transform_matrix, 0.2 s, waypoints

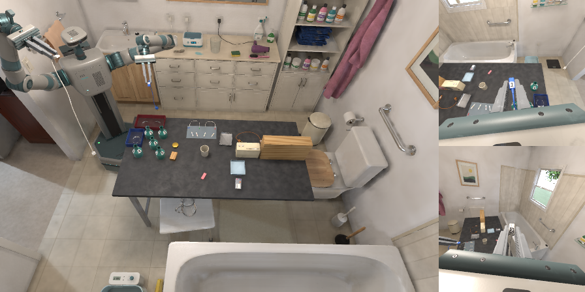R 632 -154 905, 81 47 -34, 50 -86 0, 17. L 603 273 540, 68 -32 -67, -42 -91 0, 17. Base. Camera 1893 -142 1592, -46 37 -81, 59 81 4
right matrix: 0.296 0.505 0.811 0.632 0.176 -0.863 0.473 -0.154 0.939 0.003 -0.345 0.905; gripper: 0.017
left matrix: 0.604 -0.423 0.675 0.603 -0.281 -0.906 -0.316 0.273 0.745 0.001 -0.667 0.540; gripper: 0.017
base: 0.000 0.000 0.000

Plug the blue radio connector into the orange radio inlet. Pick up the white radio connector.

right matrix: 0.297 0.504 0.811 0.633 0.176 -0.864 0.473 -0.155 0.939 0.002 -0.345 0.905; gripper: 0.000
left matrix: 0.604 -0.423 0.675 0.603 -0.281 -0.906 -0.316 0.272 0.745 0.001 -0.667 0.540; gripper: 0.000
base: -0.023 0.059 -0.094
